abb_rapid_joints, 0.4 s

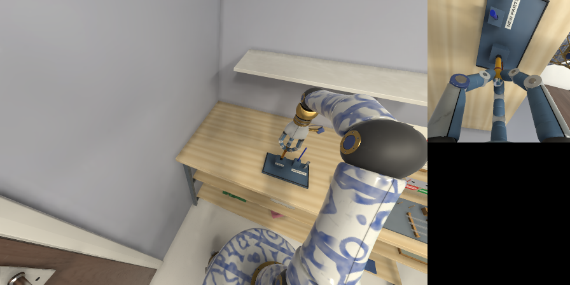R joints 0 32 11 83 -6 67 -156, 569 65 151, -1 0 -100, -98 21 1, 8, tips 0 -14 146, 10 5 146, -9 6 146. Torso joints 452. Base. Camera 12 183 694, 61 28 -74, 41 -91 0
MoveAbsJ [0.3,31.5,11.1,83.0,-6.3,66.7,-155.9], vmax, fine, tool0;
g_MoveTo 7.6;
Set_thumb [0.0,-14.2,146.3];
Set_index [9.5,5.5,146.1];
Set_middle [-8.7,5.6,145.9];
Set_torso [451.6];
Set_base [0.0,0.0,0.0];

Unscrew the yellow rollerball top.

MoveAbsJ [22.1,38.8,46.1,82.7,-28.3,71.4,-174.2], vmax, fine, tool0;
g_MoveTo 0.0;
Set_thumb [0.0,1.1,138.0];
Set_index [-6.6,-8.2,134.1];
Set_middle [7.6,-5.0,134.8];
Set_base [0.1,-0.1,0.0];
